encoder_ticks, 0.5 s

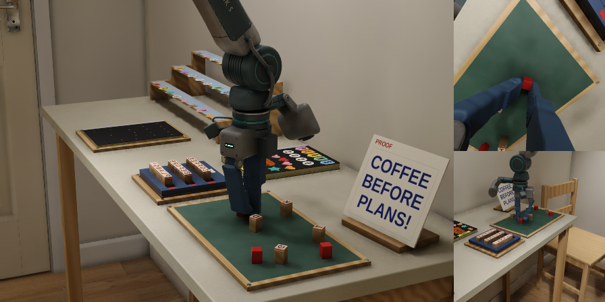R joints 6 59 88 0 33 76, 637 -63 20, 0 0 -100, 99 15 0, 15. Torso joints 266. Camera -233 -922 502, 66 69 -30, 73 -69 0
2114,2715,3048,2044,2428,2910,15,266

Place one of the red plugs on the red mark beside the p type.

2087,2656,3080,2045,2453,2984,12,266
